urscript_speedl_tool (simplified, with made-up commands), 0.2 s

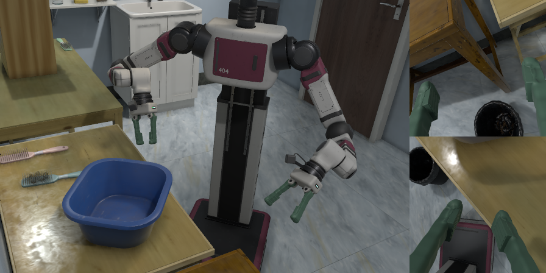R -152 725 1224, 14 87 -47, -84 36 41, 38. L 260 738 914, -63 60 -49, -47 21 86, 100. Camera 850, 3 50 87, 100 -6 0

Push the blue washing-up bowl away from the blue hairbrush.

right: speedl(in_tool([0.052, -0.058, 0.184, 0.25, 0.58, 0.35]), a=5)
right: rq_move(255)
left: speedl(in_tool([0.000, 0.000, 0.000, 0.00, 0.00, 0.00]), a=5)
left: rq_move(0)
